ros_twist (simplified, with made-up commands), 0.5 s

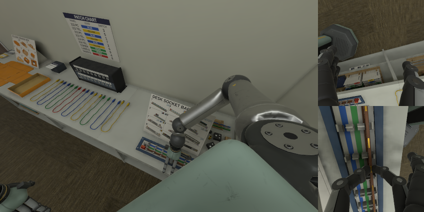R 286 -232 32, -8 8 -99, -59 80 12, 0, tips 0 -9 144, 23 78 145, 0 8 146, -23 87 141. L 401 382 210, -1 -1 -100, 96 26 -1, 126, tips 0 76 145, 23 -74 147, 0 -74 147, -23 -74 147. Base. Head -30 50. Camera 121 -38 840, 56 -32 -77, -50 -87 0

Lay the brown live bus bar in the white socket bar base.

right_twist: {linear: {x: 0.001, y: 0.000, z: -0.010}, angular: {x: 0.00, y: 0.00, z: 0.00}}
right_gripper: {position: 0.000}
right_thumb: {thumb_x: 0.000, thumb_y: -0.029, thumb_z: 0.015}
right_index: {index_x: 0.000, index_y: 0.000, index_z: 0.000}
right_middle: {middle_x: 0.000, middle_y: 0.042, middle_z: 0.022}
right_ring: {ring_x: 0.000, ring_y: 0.000, ring_z: 0.000}
left_twist: {linear: {x: 0.000, y: 0.000, z: 0.000}, angular: {x: 0.00, y: 0.00, z: 0.00}}
left_gripper: {position: 0.126}
left_thumb: {thumb_x: 0.000, thumb_y: 0.000, thumb_z: 0.000}
left_index: {index_x: 0.000, index_y: 0.000, index_z: 0.000}
left_middle: {middle_x: 0.000, middle_y: 0.000, middle_z: 0.000}
left_ring: {ring_x: 0.000, ring_y: 0.000, ring_z: 0.000}
cmd_vel: {linear: {x: 0.000, y: 0.000}, angular: {z: 0.000}}
head: {pan: 0.00, tilt: 0.00}
